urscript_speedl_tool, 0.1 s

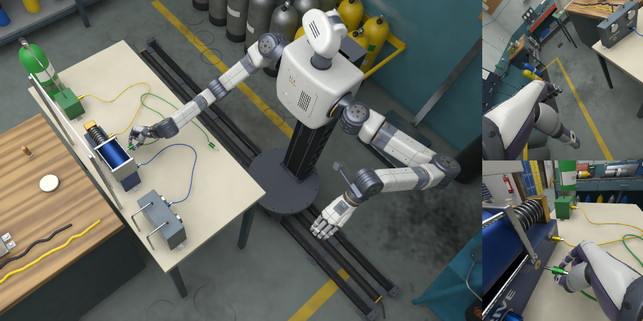R -388 1515 856, -48 77 -42, -65 1 76, 5, tips 16 34 124, 15 61 125, 7 45 62, -10 43 55, -22 42 51. L 370 1249 437, 0 100 0, 76 0 65, 96, tips 15 12 123, 21 -106 124, 4 -106 125, -13 -107 122, -28 -104 102. Base. Camera 1567, 6 88 47, 100 -6 0

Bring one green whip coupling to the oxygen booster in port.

speedl(in_tool([0.000, 0.000, 0.000, 0.00, 0.00, 0.00]), a=5) # right
rq_move(255) # right
set_thumb([0.000, 0.000, 0.000]) # right
set_index([0.000, 0.000, 0.000]) # right
set_middle([0.000, 0.000, 0.000]) # right
set_ring([0.000, 0.000, 0.000]) # right
set_little([0.000, 0.000, 0.000]) # right
speedl(in_tool([0.000, 0.000, 0.000, 0.00, 0.00, 0.00]), a=5) # left
rq_move(0) # left
set_thumb([0.000, 0.000, 0.000]) # left
set_index([0.000, 0.000, 0.000]) # left
set_middle([0.000, 0.000, 0.000]) # left
set_ring([0.000, 0.000, 0.000]) # left
set_little([0.000, 0.000, 0.000]) # left
set_base([0.000, 0.000, 0.00])
